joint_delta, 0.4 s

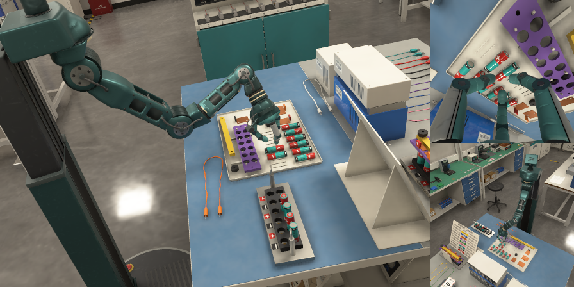R joints 1 35 84 -37 -101 -107, 597 -68 81, 17 5 -98, -11 99 3, 30, tips 0 -23 152, 19 11 152, -20 12 152. Torso joints 658. Base. Camera 202 -1139 880, 15 81 -57, 94 -29 -18

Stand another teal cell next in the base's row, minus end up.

R446513413438529413499t500501500i500500500m500500500 B500500500
